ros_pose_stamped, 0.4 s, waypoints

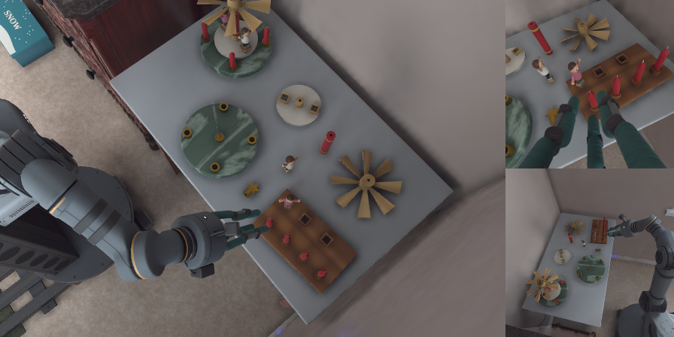R 439 -524 116, 70 -17 -69, 13 -92 36, 30. Camera 323 -652 1051, 20 23 -95, 77 -63 0
pose: {position: {x: 0.4387, y: -0.5242, z: 0.1161}, orientation: {x: 0.910, y: 0.131, z: 0.364, w: 0.148}}
gripper: {position: 0.0299}

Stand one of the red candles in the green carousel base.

pose: {position: {x: 0.4383, y: -0.5244, z: 0.0981}, orientation: {x: 0.911, y: 0.131, z: 0.363, w: 0.148}}
